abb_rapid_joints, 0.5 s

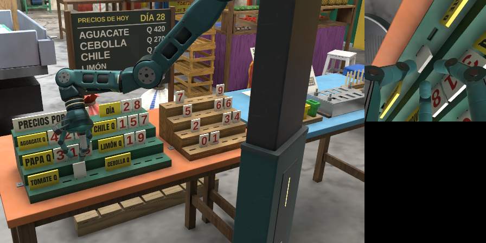R joints -30 33 56 31 -110 54, 441 263 118, 6 2 -100, 94 -34 5, 30, tips 0 -24 153, 20 12 153, -20 12 153. Torso joints 827. Base. Camera -473 965 709, 53 -75 -39, -81 -59 2
MoveAbsJ [-29.5,32.6,56.0,30.8,-110.4,53.7], vmax, fine, tool0;
g_MoveTo 30.2;
Set_thumb [0.0,-23.6,152.6];
Set_index [20.1,11.6,152.8];
Set_middle [-20.1,11.6,152.6];
Set_torso [826.9];
Set_base [0.0,0.0,0.0];

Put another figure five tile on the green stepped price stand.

MoveAbsJ [-28.0,33.8,49.9,33.5,-106.4,53.7], vmax, fine, tool0;
g_MoveTo 30.5;
Set_index [20.0,11.5,152.8];
Set_middle [-19.8,11.3,152.4];
